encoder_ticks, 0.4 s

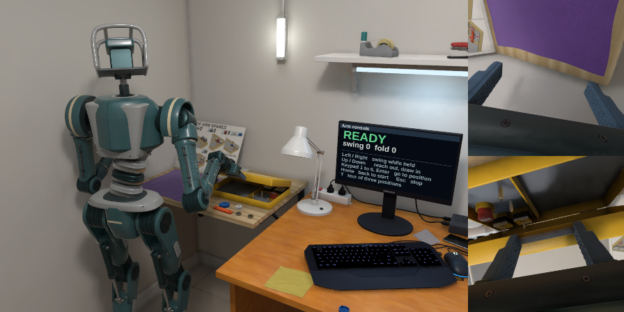R joints -30 17 11 136 3 -61 24, 364 -348 134, 73 -21 -65, 28 96 1, 70. L joints -2 4 -4 129 7 -92 69, 427 197 146, 56 -11 -82, -71 45 -54, 110. Torso joints 469. Base. Camera -1352 -874 813, 91 28 -31, 29 -96 -2
1709,2239,2173,3598,2078,1358,2318,70,2030,2092,2003,3513,2131,997,2833,110,469,0,0,2048

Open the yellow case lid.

1895,2314,2190,3608,2154,1186,2309,65,2031,2091,2003,3511,2131,997,2833,110,469,0,0,2048
